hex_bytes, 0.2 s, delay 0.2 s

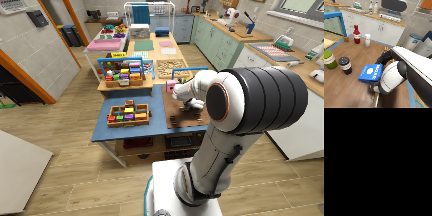R 229 617 569, -2 92 39, 100 0 7, 69, tips 21 21 176, 33 112 178, 9 112 177, -14 57 91, -30 56 82. Base. Camera 686, 0 76 65, 100 0 0

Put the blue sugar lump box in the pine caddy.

84B81078C7FA7737FC9AE7FF80E7FB7FE7F17FE8027EF7FD80180D7E28008047F4800800800
